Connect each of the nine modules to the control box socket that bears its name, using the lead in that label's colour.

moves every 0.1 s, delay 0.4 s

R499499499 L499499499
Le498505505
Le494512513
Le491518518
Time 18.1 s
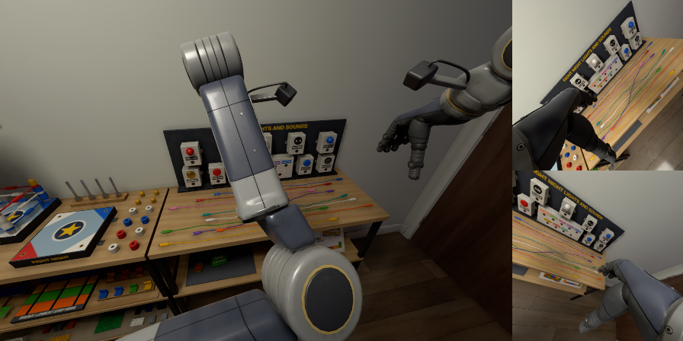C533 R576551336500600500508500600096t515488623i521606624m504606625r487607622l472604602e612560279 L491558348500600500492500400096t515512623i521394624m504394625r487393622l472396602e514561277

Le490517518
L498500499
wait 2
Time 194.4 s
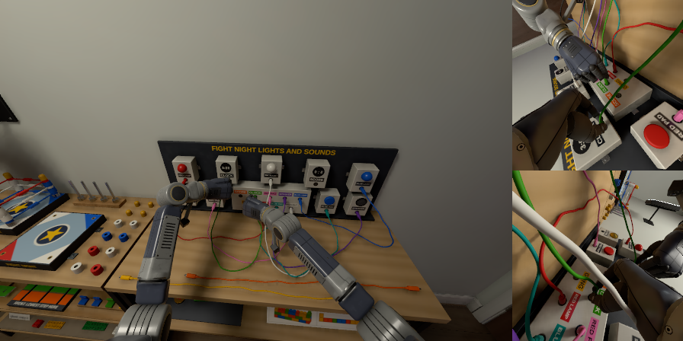C533 R498632390508533594400500509000t515537624i516554625m507545564r490542558l479541553e568625282 L470612393502533594402483508000t516464625i516447625m507456565r489458558l478459553e439629286

Rt500495500m499501503r500500505l500500503 L498500511502499501500
Rt500498500m499500502r500500502 L498501510
Rm500500502r500500501l500500501 L499501506500499500500
Rl500500501 L500500502499500500500
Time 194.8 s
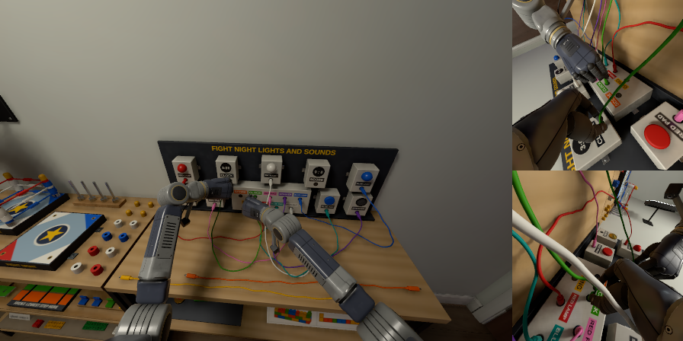C533 R498631390508533594400500508005t515533624i516561625m507544570r490540563l479539557e568625282 L470611394502533595402483508000t516464625i516446625m507456565r489458558l478459553e439629287

Rm500500502
hold
Ri500499500m500499501
Rm500499501 L500500503
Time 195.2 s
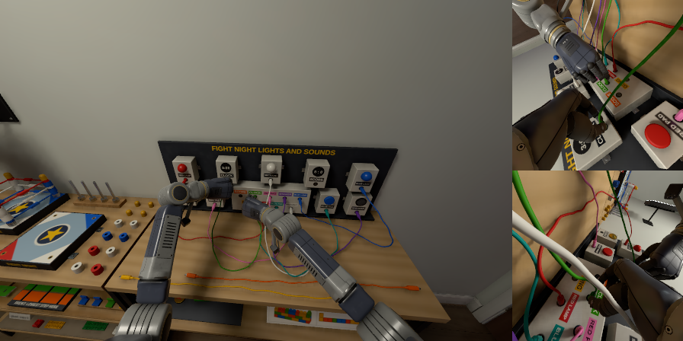C533 R498632390508533594400500508008t515531624i515563625m506544572r490540566l479539559e568625282 L470611394502532595402482508000t516464624i516446625m507456565r489458558l478459553e439629287

L500500502
L501500500
L501499498500501500500t500493498i501506498
L501499497t500498499i500502499
Lt500501500i500499500
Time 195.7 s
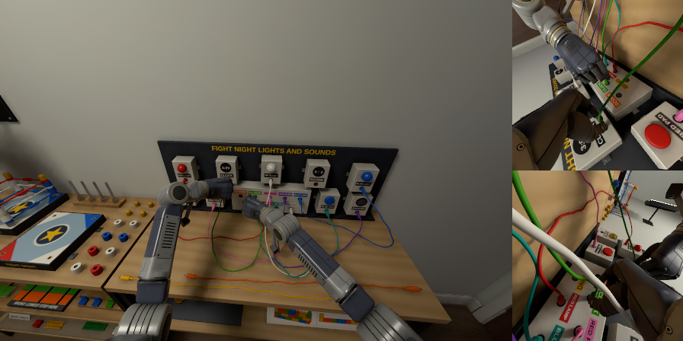C533 R498632389508533594400500508008t515530624i515563625m506543574r490540566l479539559e568625281 L470611393502533594402482508000t516464624i516446625m507456565r489458558l478459553e439629286

Lt501502500i500498500
Lt500503500i499497500
Lt500504500i499495500
Li499494500m500501503r500500502l500500502
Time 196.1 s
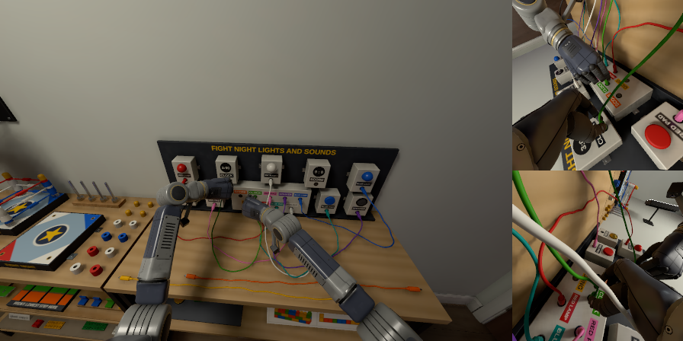C533 R498632389508534594400500508007t515530624i515563625m506543574r490540566l479539559e568625280 L470611392503533594402482509000t516464625i516446625m507456565r489458558l478459553e439629285

Lt499502500i499495500m500502504r500500504l501503503
Lm500500507l501502504
Lr500500503l500500503
R500498497 L501498498500499499500l500500503
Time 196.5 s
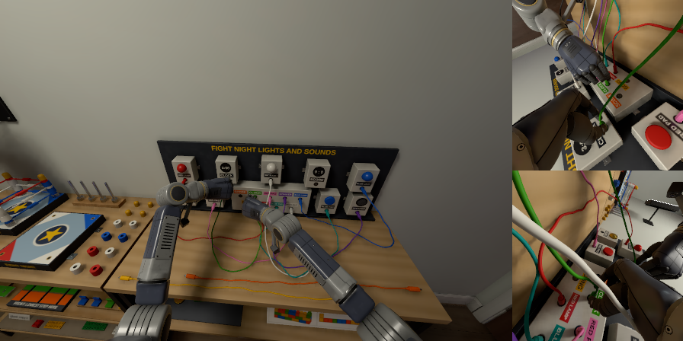C533 R498632389508534594400500508007t515530624i515563625m506543574r490540566l479539559e568625280 L470611392503533594402482509005t516468625i516442625m507456565r489458558l478459553e439629285

R498491489500503501500 L502490489500495498500m499500502r500500502
R497484479500506501500 L503484479499491498500
R499485465499509502500 L502486470499487497500r500500502l501500501
R503489455499511502500 L500492465499484496500m500500501r500501501
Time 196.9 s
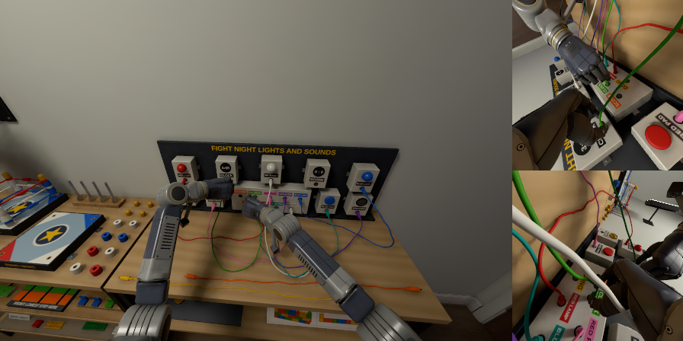C533 R498632389508534594400500508007t515530624i515563625m506543574r490540566l479539559e568625280 L470611392503533594402482509008t515469625i515437625m507456572r490458563l478460557e439629285

R508494449499512502500 L498495464500484495500
R512496448499512502500 L498497466500484495500r500501501
R515498449499513502500 L497499467499484496500
R518498451499514503500 L496499466498483496500
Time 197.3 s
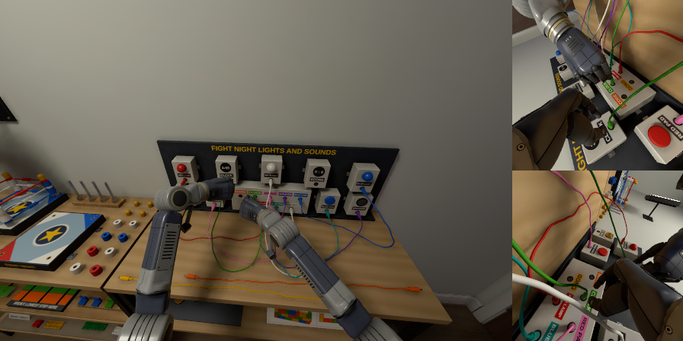C533 R497627378516535592402498518007t515530624i515563625m506543574r490540566l479539559e561634269 L470606382489534593401487494008t515470625i515437625m506457574r490458565l478461559e442634278

R522498456498515503500 L495499466498482495500
R527499462498516503500 L494500468499482495500
R535500471498516503500 L493505472499483495500
R543501478498516502500 L493509475499484496500
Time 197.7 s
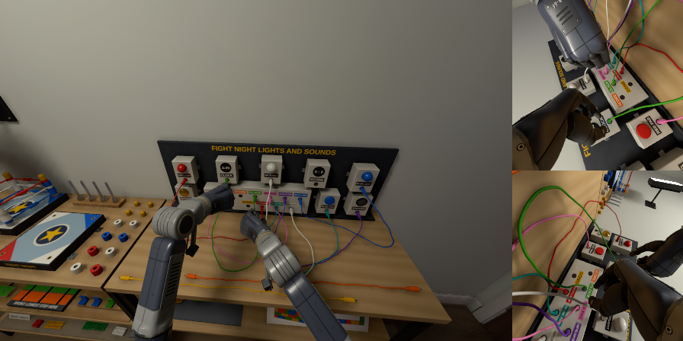C533 R502625358530537588406495534007t515530624i515563625m506543574r490540566l479539559e557640254 L468605369472536589404493473008t515470625i515437625m506457574r490460566l479461559e445639269

R549501482499515502500 L493512479499485497500
R550501485499514503500 L493514482499487497500
R550501486498514502500 L492515483500488497500
R551501487498514502500 L492516484500488497500
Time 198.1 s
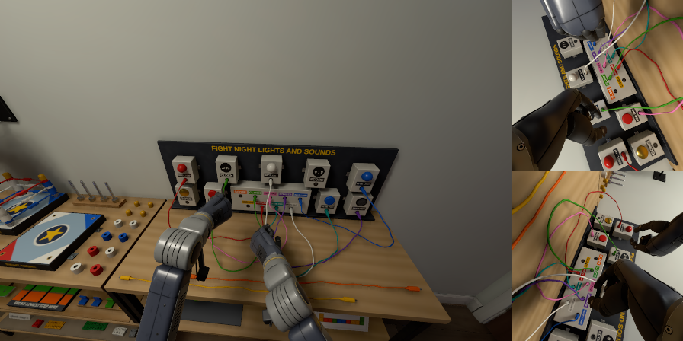C533 R518625341549541577418491557007t515530624i515563625m506543574r490540566l479539559e556643234 L464607354451541577415500447008t515470625i515437625m506457574r490460566l479461559e448642256

R551502488499514502500 L493516485499489497500
R551502489499513502500 L493516485499489497500
R551502489499513502500 L492517486500489497500
R552501490499513502500 L492518486500490497500
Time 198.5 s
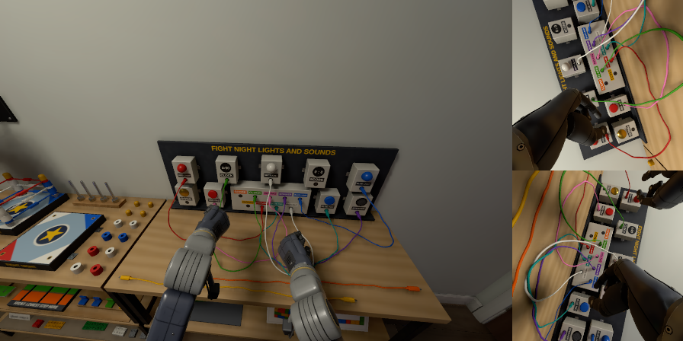C533 R540626334562545564432490573007t515530624i515563625m506543574r490540566l479539559e553642221 L460614346439545566428503431008t515470625i515437625m506457574r490460566l479461559e447643246

R552502490499513502500 L492518487499490497500
R552502490499513503500 L493518487499490498500
R552502490498513503500 L493518487499490498500
R552502491498513502500 L492519488499490497500
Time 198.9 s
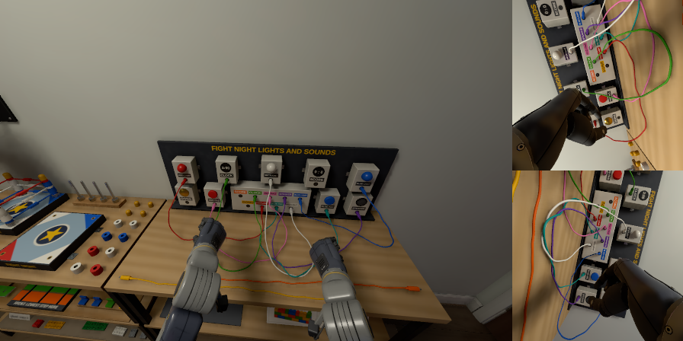C533 R563627329572548550449489585007t515530624i515563625m506543574r490540566l479539559e550641215 L456621339432548555440506420008t515470625i515437625m506457574r490460566l479461559e445643238

R552503491499513502500 L492519489499489497500
R552504492499514502500 L492520489499489497500
R550508493499515503500 L492522491500488497500
R547513494499516503500 L493524495500488497500
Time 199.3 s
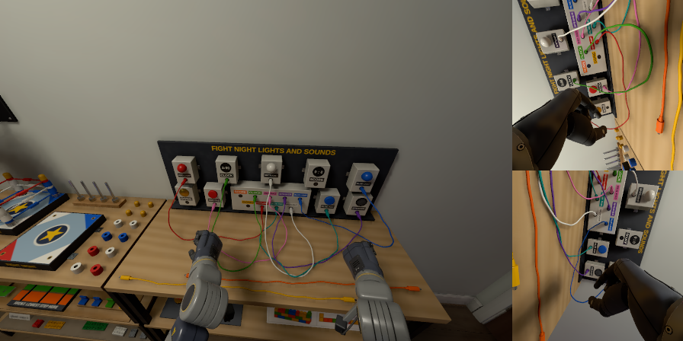C533 R587628324578553534467490594007t515530624i515563625m506543574r490540566l479539559e547641218 L453630334426552543453507412008t515470625i515437625m506457574r490460566l479461559e444642232

R540525497498516503500 L495525498499488496500
R531535499498514502500 L496523500499489496500
R519535499499509501500 L497515501499492498500
R507528499500504500500 L498507500500496499500
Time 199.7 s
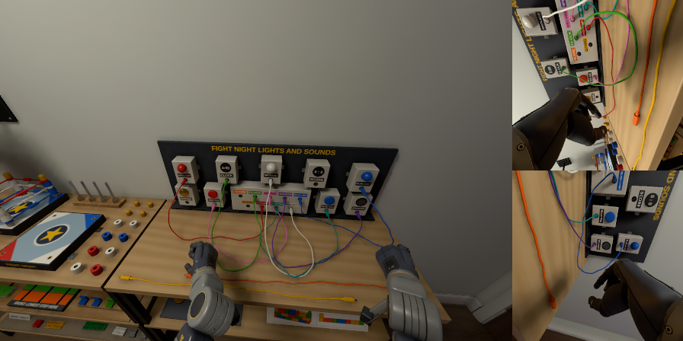C533 R609632320581557515488490599007t515530624i515563625m506543574r490540566l479539559e549643227 L449639329422555530469508405008t515470625i515437625m506457574r490460566l479461559e443642230

R501516499500502500500
R499505499 L499501498
hold
hold
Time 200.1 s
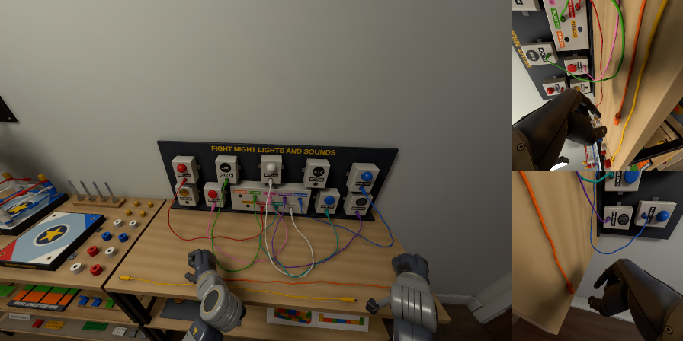C533 R621646319581559500506493600007t515530624i515563625m506543574r490540566l479539559e549643227 L448648329421559518483508402008t515470625i515437625m506457574r490460566l479461559e443642232

hold
hold
hold
R499499499
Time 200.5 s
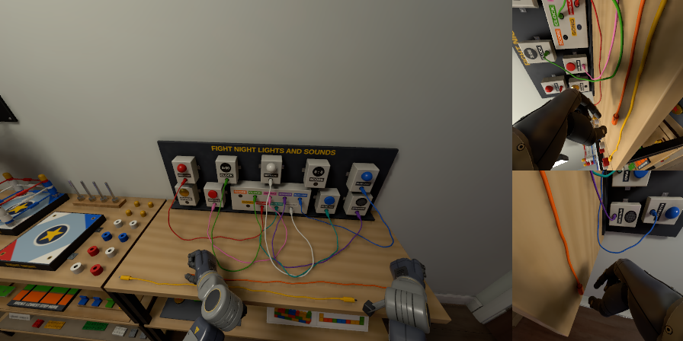C533 R621648319580559499507493599007t515530624i515563625m506543574r490540566l479539559e549643227 L448648329421559518484508402008t515470625i515437625m506457574r490460566l479461559e443642232

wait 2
L499500499
R500499499
R500504499 L500505500500499500500
R500512499501499500500 L500514501
R500517499 L500518502500499500500
R500514499 L500514503
R500510499 L500509504
R500506499 L501505505500500500500
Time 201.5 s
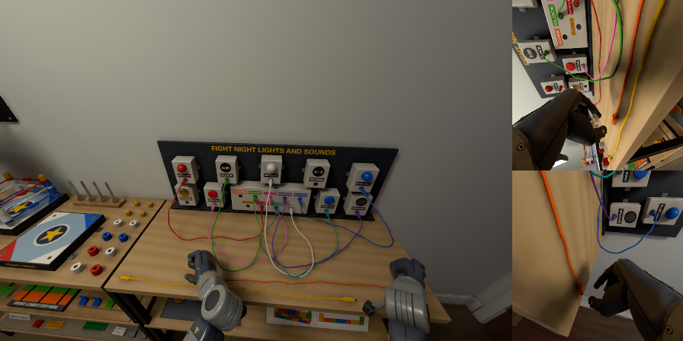C533 R621649319580559499507493600007t515530624i515563625m506543574r490540566l479539559e549643227 L448649329421559518484508402008t515470625i515437625m506457574r490460566l479461559e444642232

R500503499 L501504504
R500502499 L501504502
R500503499 L500503500t502499500
hold
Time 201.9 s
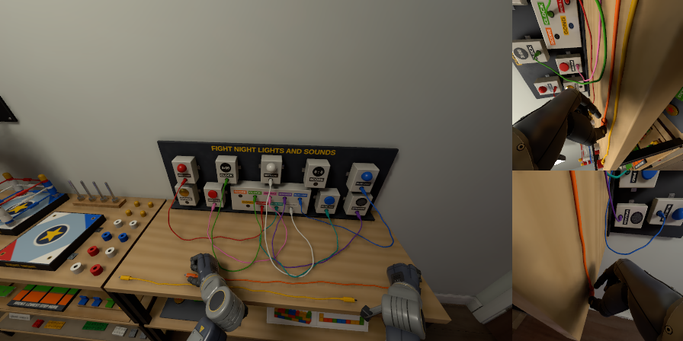C533 R621655319580559500506492600007t515530624i515563625m506543574r490540566l479539559e548643225 L448656331421559517485508401008t515470625i515437625m506457574r490460566l479461559e444642232

L499502500t505499500
R500501500t502503501i500496500 Lt504494500i500503500
Rt502504500i500495500 Li501504500
Rt502505500i500495500 Lt504493500i501504500
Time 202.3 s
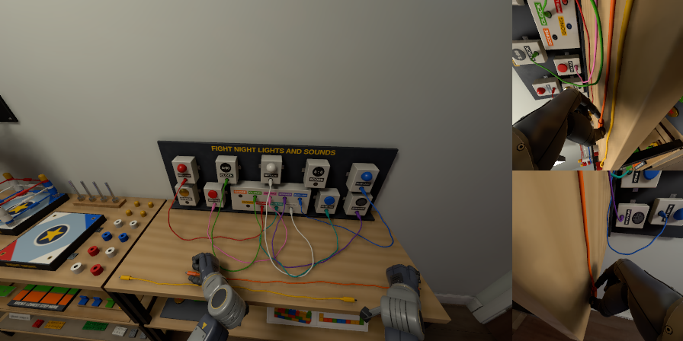C533 R621656319581559500506492599007t513531624i515563625m506543574r490540566l479539559e547643225 L448657332421559517485508401008t512470624i515437625m506457574r490460566l479461559e444643234

Rt503506500i501494500 Lt503493500i500505500
Rt502502499i500498499 Lt503494500i501506500
Rt503507498i501493497m500500499r500500499l500500499 Lt503496499i501503499
Rt503512496i502488495m500500497r500500497l500500497 Lt503491497i501508497m500500499r500500499l500500499
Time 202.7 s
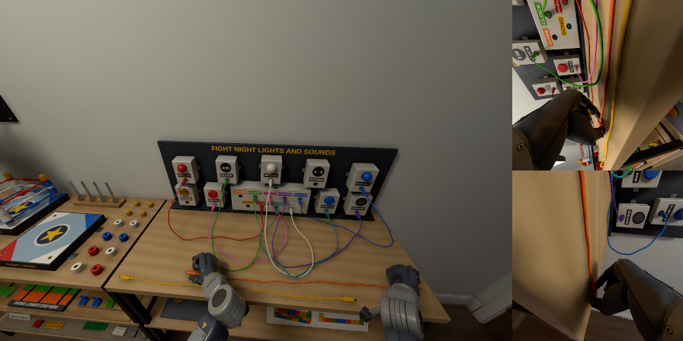C533 R621657319581559500506492600004t513532625i516560626m506543574r490540566l479539559e547643225 L448657332421559517485508401005t512468625i515439626m506457574r490460566l479461559e444643234

Rt504515495i503486494l501500497 Lt504486495i502513495m500500497r500500497l500500497
Ri502486495m500500497r500500497 Lt504485495i503516494l501500497
Rm500500497r500500497l501501498 Lt504485495m500500497r500500497
R499501499m500500497l500500498 L499502498m500500497r500500497l501499498
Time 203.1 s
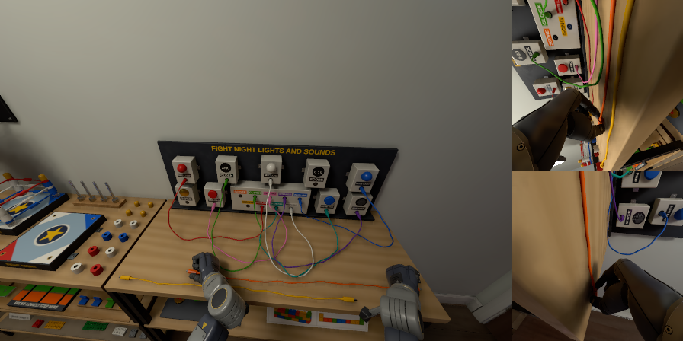C533 R621657319581559500506492599002t513534624i516558626m506543574r490540566l479539559e547643225 L448657333421559517485508401001t512465625i516440626m506457574r490460566l479461559e444643234

Rm500500497r500500497l500500498 Lm500500497l501500498
Rm500500497l500500498 Lt503486495m500500497r500500497l500500498
R499499499m500500497r500501497l500501498 L499501498
R497492499499497500500 L500494497498503500500m500500497r500499497l500500498
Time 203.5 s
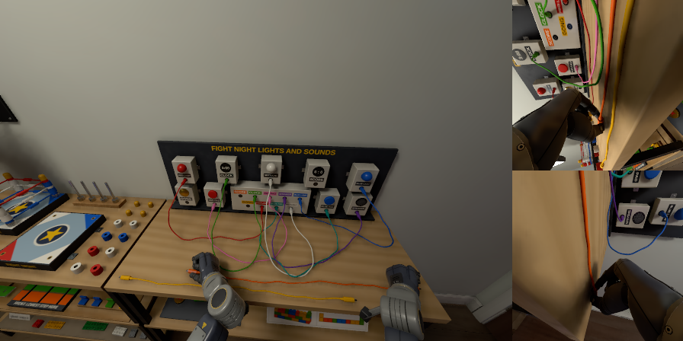C533 R621657319581559500506492599000t513535624i516557625m506544570r490540561l479540555e547643225 L448657333421559517485508401000t513463624i516441626m506456571r490460562l479461556e444643234

R495484500499493499500t503511497i502488496m500500497l500501498 L501484498498507501500
R491476503499490498500t501507498i501493498r499501498 L504473504499510502500t503488496i502513495m500500497r500499498l500499498
R486473508498488498500t501506498i501494498m500501498r499501499l500501499 L507467509498513503500t502492498i501509497m500500497r500499498
R482471514497485498500m500501500 L509463514497516503500t502493498i501508498m500499498r500498499l500499499
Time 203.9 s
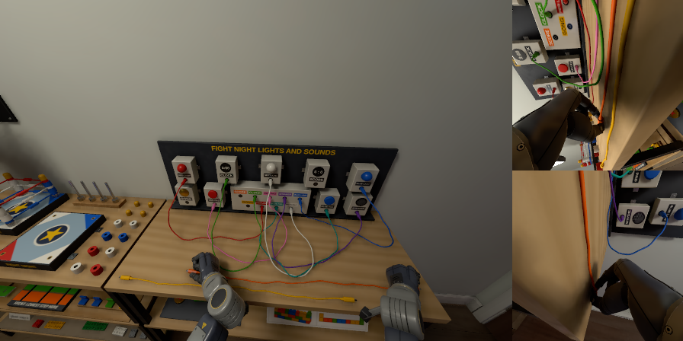C533 R621656319581559501504493600001t514535624i516557625m507544566r491541558l479540553e547643224 L448656332421559518483507402000t513463624i516441626m506456567r490460559l479460553e444643233

R479470518497484497500r500501501l500500501 L510462518497517503500t502492498m500499500l500499500
R477471519497483497500t501508498m500500501 L511466518498518503500r500499501
R476472519497483497500t501507498 L511473516498519504500t502490497i501510497
R475474519497483497500 L511481514497518504500t502488496i501512496r499500500
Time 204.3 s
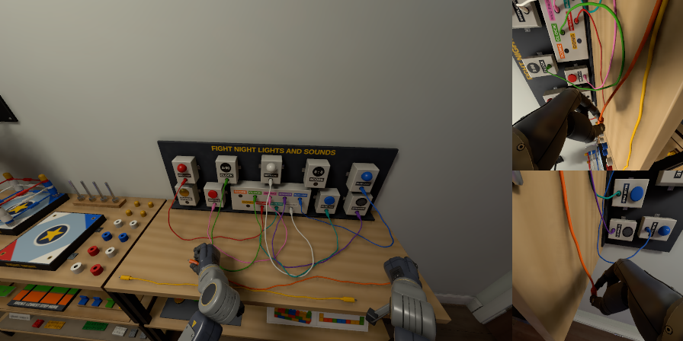C533 R615644324581557514486496599002t513534624i516557625m507545564r490542556l478542551e548643227 L451642337424557531465503407001t513464625i516441626m506456563r490458556l478459551e445643236

R473476520497482498500 L511489511497518504500t502487496i501513495m500500499
R470477521497482498500 L513494508498518503500t502486496i502514495r500500499l500500499
R467478521497482497500i501493498e515498525 L514497505498517503500t503484495i503515494
R464480521497482497500i501494498e516496526 L515499503497517503500t502486496i502513496
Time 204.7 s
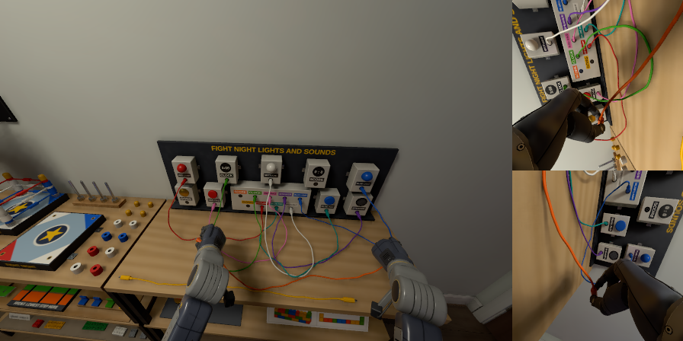C533 R606634332578555530464501593002t513534624i516557625m507545564r490542557l478541552e551643232 L456631344430555547443498418001t513464625i516441626m506455564r490457557l478459552e446643242

R463481521497482497500i501493498 L516499502497517503500t502491497i501509497
R461482522497482497500t501509498i501492497 L516498502498517503500t502492498i501507498l501500501
R461483523496482497500t501507498i501493498 L516499502498517503500m500500501r500500501
R462483524496482498500t502509498i502492498m500500499r500500499 L515499503497516503500
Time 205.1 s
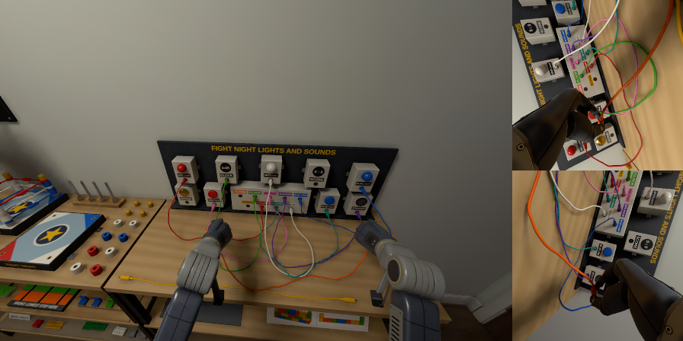C533 R590623343569553549438508578002t513534624i516557625m507545564r490542558l478541552e559642245 L463629348444554563422490438000t513464625i516442626m506455563r490457556l478459551e447643247

R464483524497482498500t502507498i501493498 L515499504497516503500m500500502
R466485525497482497500t502509498i501492497 L515499505498516503500
R469487526497482497500t502510497i501490496r500501499l500500499 L513499508498516503500
R479491529497482498500t502512496i502489496 L510500516497517503500
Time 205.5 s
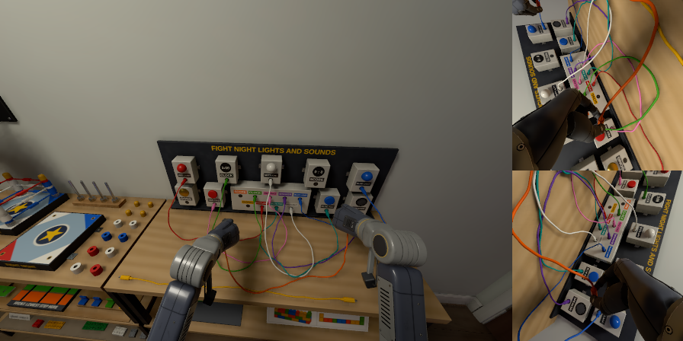C533 R575616353557553562421515560002t513534624i516557625m507545564r490542557l478541552e563640255 L470628350457554572411485457001t513464625i516441626m506455564r490457557l478459552e447643249

R489495531497483498500t502513496i502488496m500500499 L506500525497517503500t501491497i501508497l500500501
R496498528498485498500t502514495i502487495 L504501533498514503500
R499499523498488499500l501501500 L503502538498511502500t501490497i501510497m500500499
R501499519499491499500t502512497i502489496 L503502539499508501500t501492498i501509498l501500500
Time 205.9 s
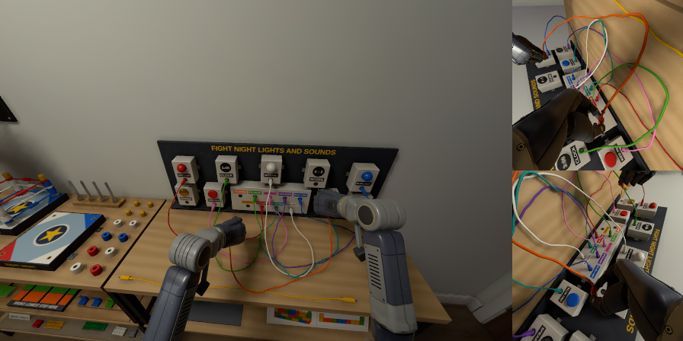C533 R560610365541555573409521536001t513534624i516557625m507545564r490543556l478541552e567633270 L477628353473555579404479481001t513464625i516441626m506455565r490457557l478459552e447642255

R501499516499493499500t501507498i501493498 L503502539499507501500t501490497i501510497l501500499
R500499512500495499500t502506498i501495498m500500501 L503503539499505501500t502489497i502512496m500500499r500500499
R500499510500497499500r500499501l500499501 L502503538500503500500t502487496i502513495
R500500508500498500500i501494498m500500502 L502502532501502500500t503485495i502514495m500500499
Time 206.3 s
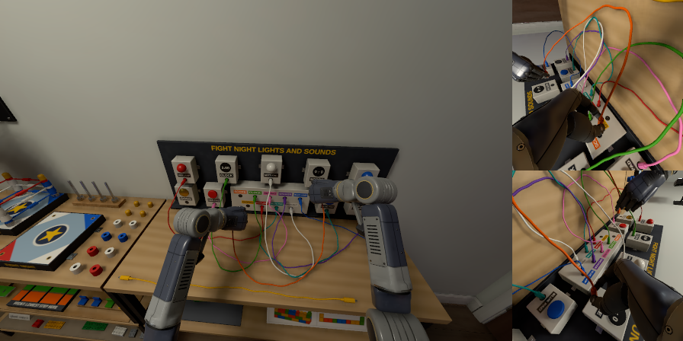C533 R558610378526557578404525514001t513534624i516557625m507545563r490543556l478542551e571623282 L480629371487557581403475502001t513464625i516441626m506455564r490457557l478459553e446636274

R500500505 L502501523t503484494i502515494l500499499
L501500511
R500499499 Lt502486496i502512496r499499499
Lt502491497i501508497
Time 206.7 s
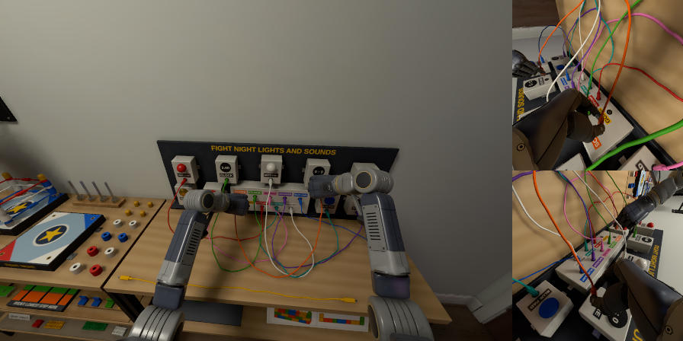C533 R558610383523557579404526509002t514534624i516557625m507545564r490543557l478541552e572620284 L481631386491558581404474508001t513464625i516442626m506455564r490457557l479459552e446631284

Lt502492498i501507498l500501501
R500499500t500508498i501492497r500500501 L500500500t502490497i501509497m500500501r500501501
R500499502498499500500t500509498i501490497m500500499r499500500 L502501501500499500500t502489497i501511497
R500499504496499500500t501510498r500501499 L503501502500498500500t502488497i502512496m500500499
